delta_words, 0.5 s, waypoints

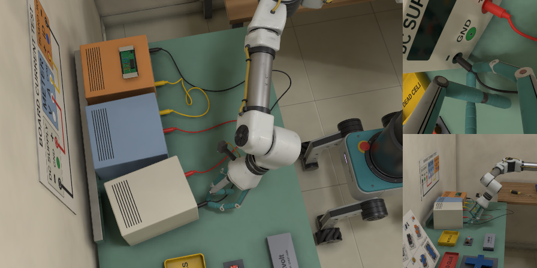R -13 1308 335, -54 81 -21, 75 58 30, 35, tips 0 53 155, 7 7 199, -7 6 199. Camera 1351, -2 93 37, 100 2 0

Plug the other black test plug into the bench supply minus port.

R left 15 up 5 near 6 tipaway 0 close 12t500500500i495493498m506494499
